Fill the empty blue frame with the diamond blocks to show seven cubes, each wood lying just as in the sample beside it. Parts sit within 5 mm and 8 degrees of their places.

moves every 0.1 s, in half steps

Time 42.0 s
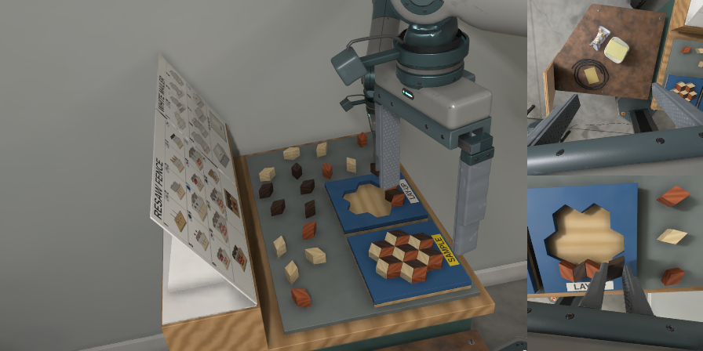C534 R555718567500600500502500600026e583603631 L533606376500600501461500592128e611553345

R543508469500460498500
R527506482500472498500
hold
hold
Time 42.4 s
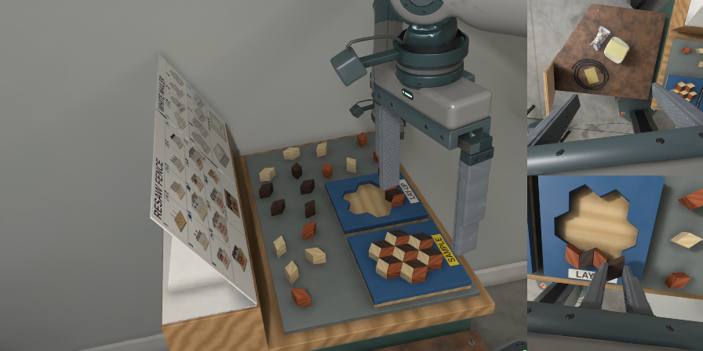C534 R559719564501600500487500599026e581604631 L533606376500600501461500592128e611553345

hold
hold
R500500498500500502500
R500504498
R499516496
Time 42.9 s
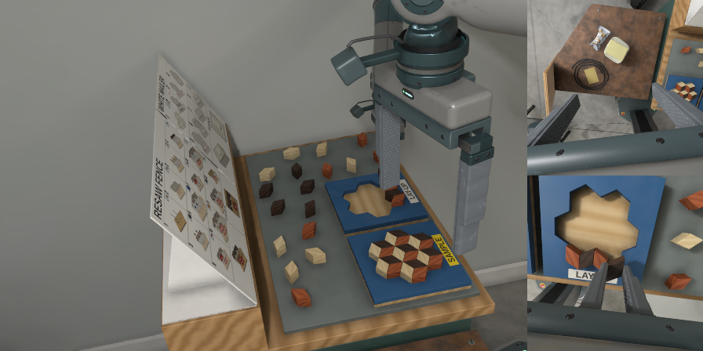C534 R558720564500600500487500599026e581604630 L533606376500600501461500592128e611553345

R501528494
R503536493
R503538495
R506528499
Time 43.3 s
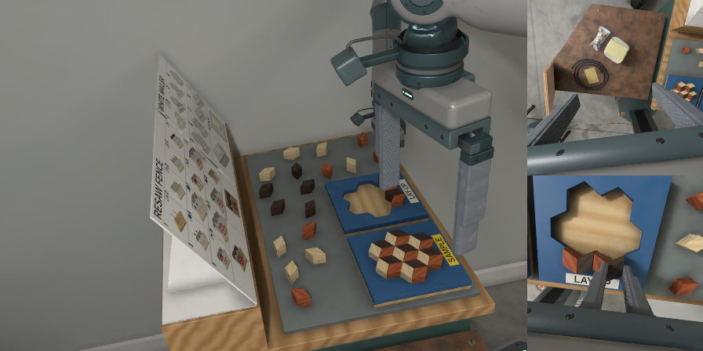C534 R558726563500600500487500599026e578607629 L533606376500600501461500592128e611553345

R504518501500500500513
hold
hold
hold
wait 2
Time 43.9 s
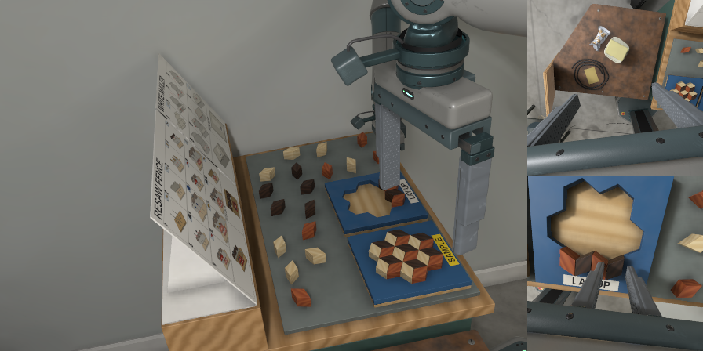C534 R558727564500600500487500599039e577608628 L533606376500600501461500592128e611553345

R501486504500506500500
R496476511500514500500
R485472527500526500500
R476476543500536500500
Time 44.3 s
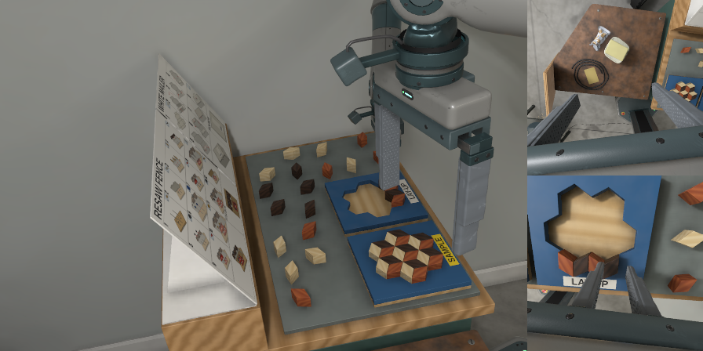C534 R557725566501600500495500600039e579606629 L533606376500600501461500592128e611553345

R464484558500542502500
R457490570500546502500
R453494574500546502500
R454496576500548500500
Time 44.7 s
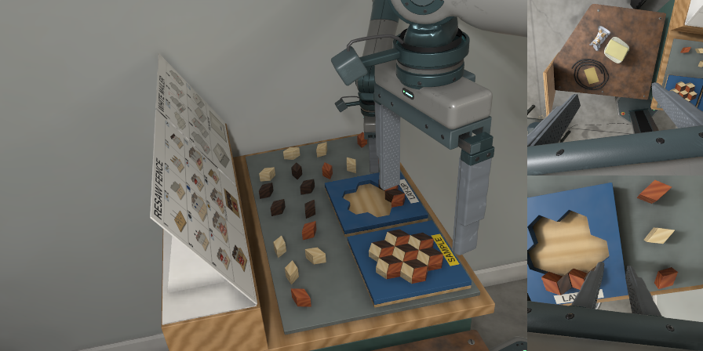C534 R550723577500600500520500598039e584602632 L533606376500600501461500592128e611553345

R454498576500546500500
R453498574500548500500
R454498576500546502500e516494507
R455498574500546502500e514500508
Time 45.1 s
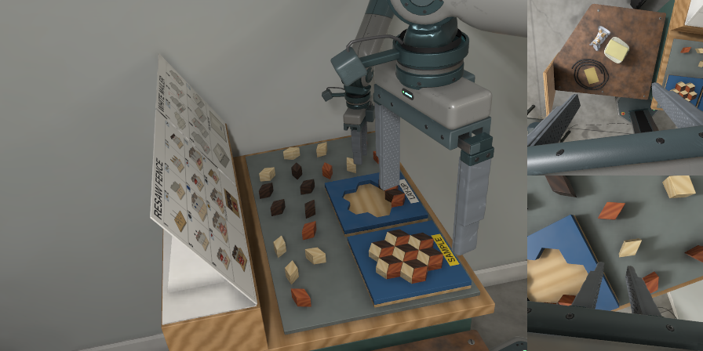C534 R542723589500600500545500590039e588599633 L533607376500600501461500592128e611553345

R463508562500542502500
R472516546500536500500
R483516528500524500500
R492510514
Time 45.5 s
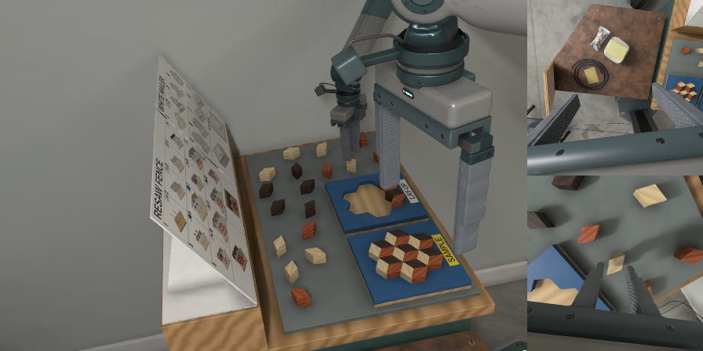C534 R538726597500600499560500580039e588600633 L533606376500600501461500592128e611553345

R499502504502506502500
hold
hold
R504498499500500500500
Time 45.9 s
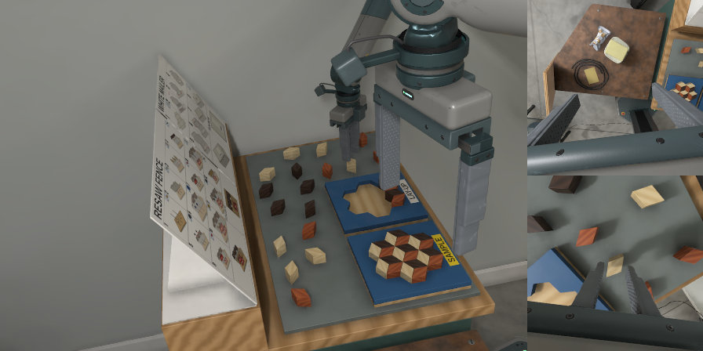C534 R538726597500600500562500579039e588600633 L533606376500600501461500592128e611553345

R502498500
hold
hold
R502514498
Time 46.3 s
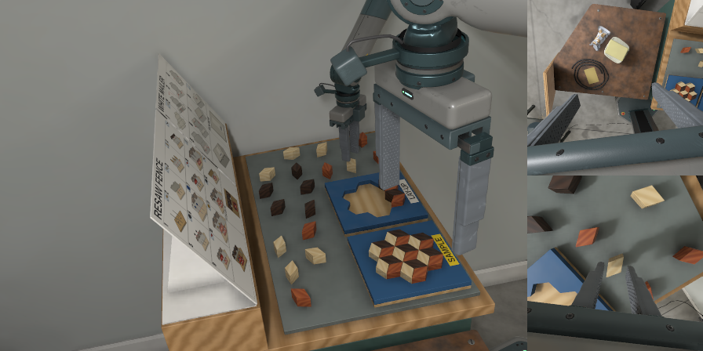C534 R537726597500600500562500579039e588600633 L533606376500600501461500592128e611553345

R504528497
R504532497
R502522498
hold
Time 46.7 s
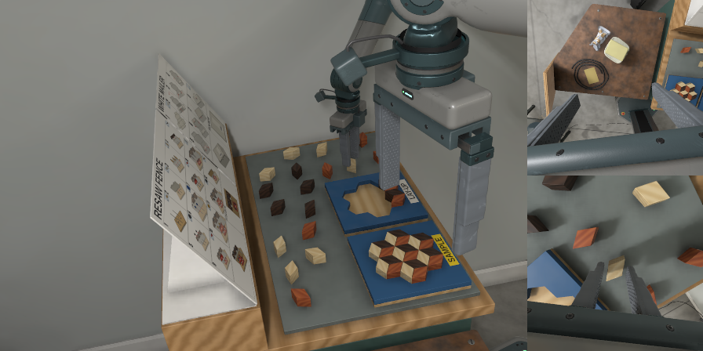C534 R537731597500600500562500579039e585602632 L533606376500600501461500592128e611553345

hold
hold
R504498499500500500475
hold
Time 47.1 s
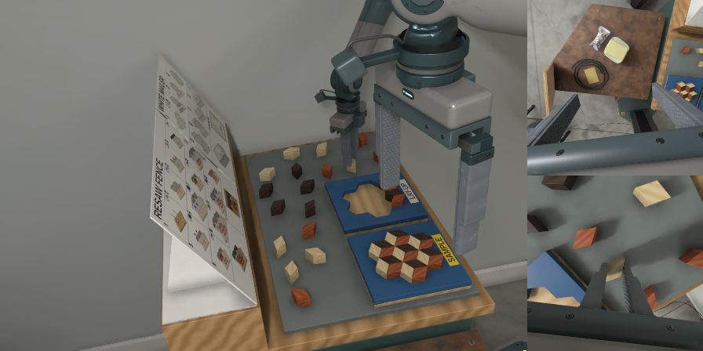C534 R537731597500600500562500579026e585602632 L533606376500600501461500592128e611553345

hold
hold
R502494500
R504478497
R505456493500504500500
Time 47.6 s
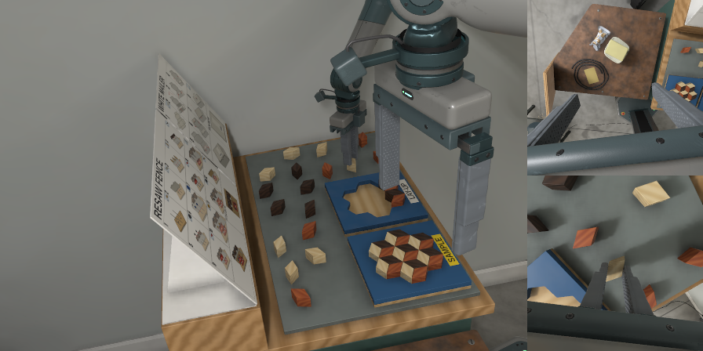C534 R537730597500600500562500579026e585602632 L533606376500600501461500592128e611553345

R510440480500508502500
R517434460500512500500
R527444428500514500500
R533458398500514500500
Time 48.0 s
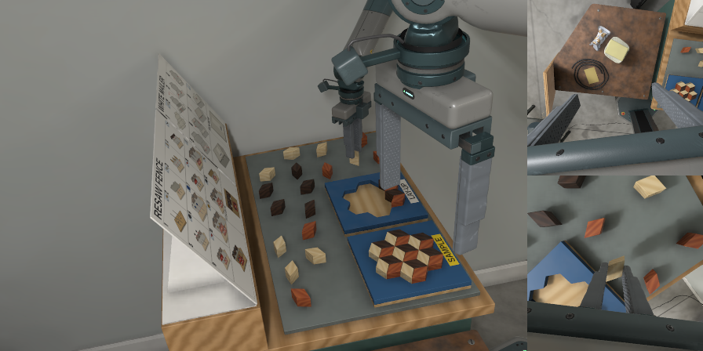C534 R540720590500600500567500575026e589599634 L533606376500600501461500592128e611553345

R539474378500514500500
R544486369500514500500
R545494367500514500500
R547498366498516500500
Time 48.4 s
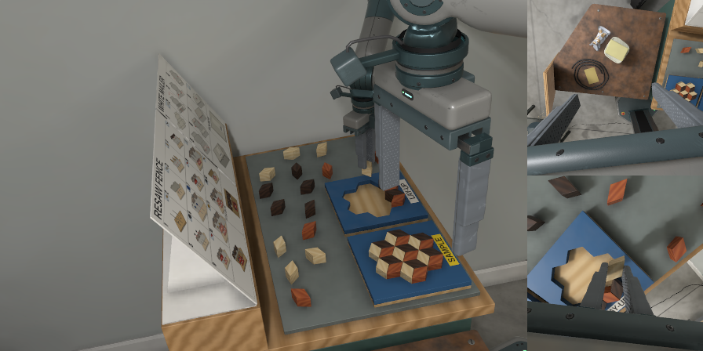C534 R546718569500600501572500569026e583603631 L533607376500600501461500592128e611553345

R545498367498516500500
R546498371498516500500
R540502390500514500500e421554450
R531506417500512500500e434544456
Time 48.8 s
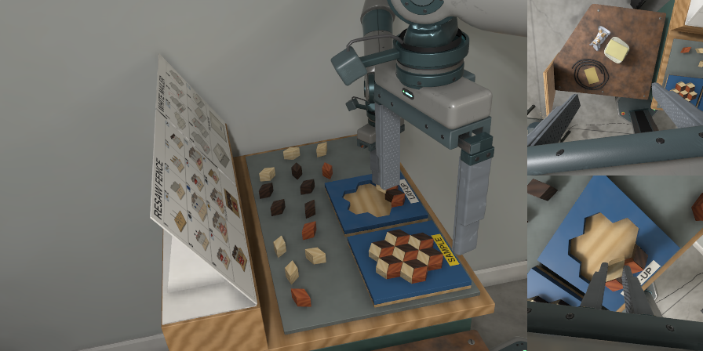C534 R553719550500600500578500563026e571611625 L533606376500600500461500592128e611553345

R519506449
hold
R506500491
hold
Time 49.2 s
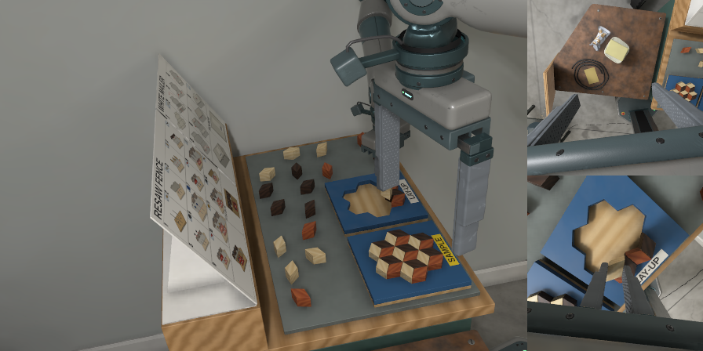C534 R554719546500600500579500561026e566615621 L533606376500600501461500592128e611553345

hold
hold
R502500500496500503500
R504500501493500507500
R504502501
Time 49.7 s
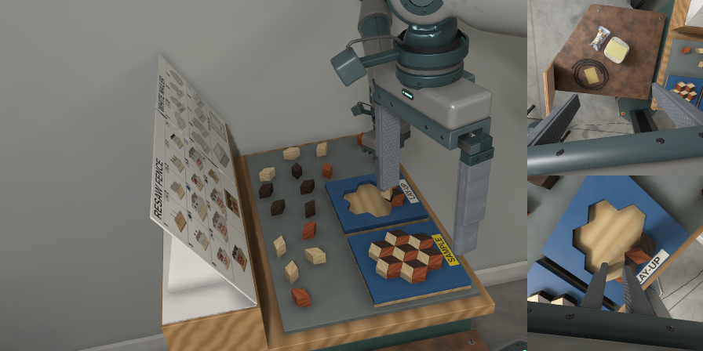C534 R554720545499600499579502561026e566614622 L533607376500600501461500592128e611553345

R504504501
R506514499
R508526498
R510534498
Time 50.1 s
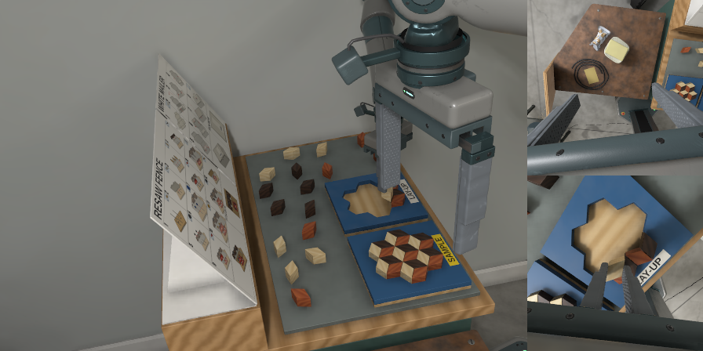C534 R555722546497600497579504561026e567615622 L533606376500600501461500592128e611553345

R508536498
R506526499
R506516499500500502513
R504506499
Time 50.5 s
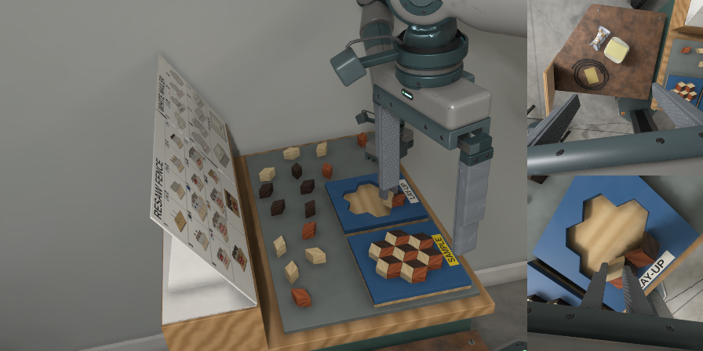C534 R555727546497600497579504561028e566617621 L533606376500600501461500592128e611553345

hold
hold
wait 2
R497488505500506500500
R491478514500516500500
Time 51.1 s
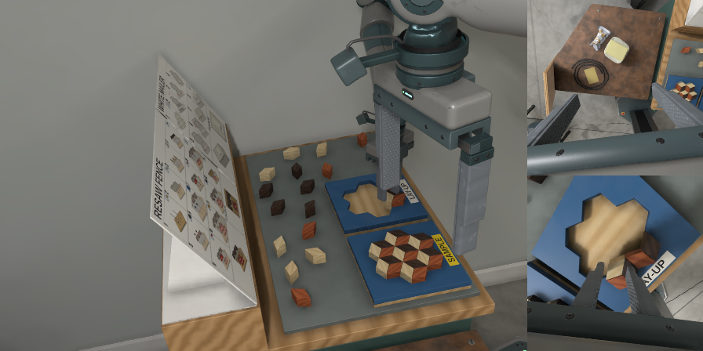C534 R555727546496600497579505561039e566617621 L533606376500600501461500592128e611553345

R473474538500528498500
R455476560500540498500
R438484579500548498500
R428490592500550498500
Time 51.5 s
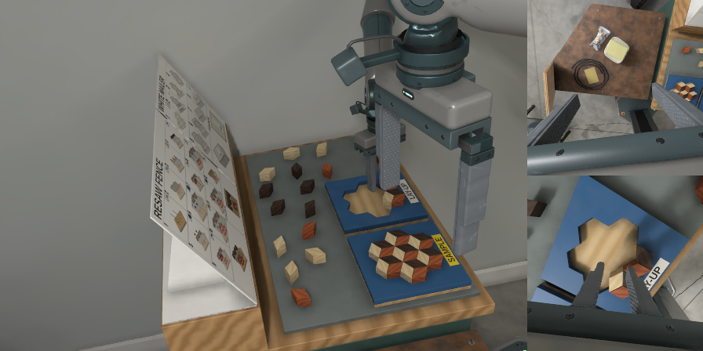C534 R549724554497600498589504545039e571612625 L533606376500600501461500592128e611553345

R424496599500552500500
R420496601500552500500
R420496601500552500500
R418496602500552500500
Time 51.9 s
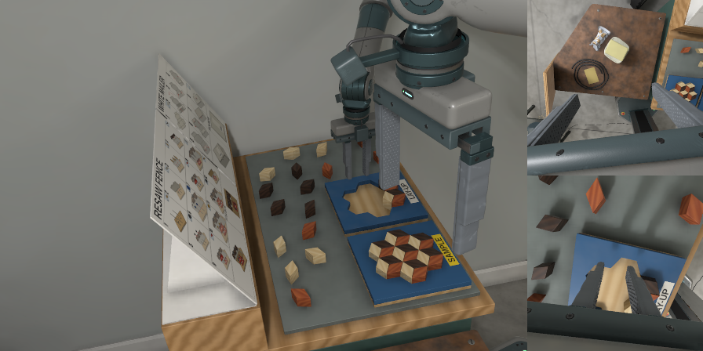C534 R536723569497600498598503518039e577607628 L533606376500600501461500592128e611553345

R420496603500552500500
R420498601500552500500
R420498603500552500500
R420498603502552498500
